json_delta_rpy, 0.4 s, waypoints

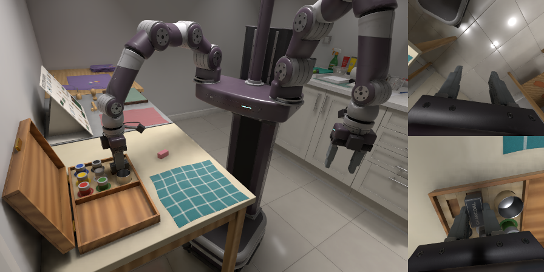R 539 -220 50, 0 -1 -100, 37 93 -1, 29. L 218 427 169, -1 -1 -100, -29 96 0, 54. Base. Camera 909 404 532, -73 -50 -47, -59 80 6

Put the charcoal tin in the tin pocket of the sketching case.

{"right": {"position": {"x": -0.3, "y": 0.1, "z": -8.1}, "grip": 0.25}, "left": {"position": {"x": 0.0, "y": 0.1, "z": 0.0}}}
